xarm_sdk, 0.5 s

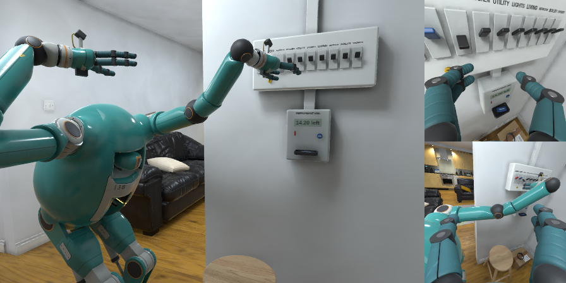R 254 -139 1239, 38 92 -7, 91 -37 17, 126, tips 0 -75 146, 12 74 147, -12 74 147. L 707 213 1230, 44 87 -22, 89 -45 1, 74, tips 0 46 145, 12 -45 147, -12 -45 146. Camera 867 -814 1104, -40 91 -12, 91 41 -1
right.set_servo_cartesian([254.3, -138.5, 1239.0, 112.4, -79.5, 135.3])
right.set_gripper_position(850)
right.move_thumb(0.0, -74.9, 145.6)
right.move_index(11.5, 73.6, 146.7)
right.move_middle(-11.5, 73.7, 146.7)
left.set_servo_cartesian([706.6, 212.5, 1230.3, 176.5, -77.4, 66.8])
left.set_gripper_position(499)
left.move_thumb(0.0, 45.9, 145.5)
left.move_index(11.5, -45.2, 146.8)
left.move_middle(-11.5, -45.3, 146.3)

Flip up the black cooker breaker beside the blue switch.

right.set_servo_cartesian([254.2, -138.6, 1239.0, 112.5, -79.5, 135.3])
left.set_servo_cartesian([706.8, 216.0, 1240.6, 176.2, -77.7, 67.1])
left.set_gripper_position(497)
left.move_thumb(0.0, 45.8, 145.7)
left.move_middle(-11.5, -45.2, 146.4)
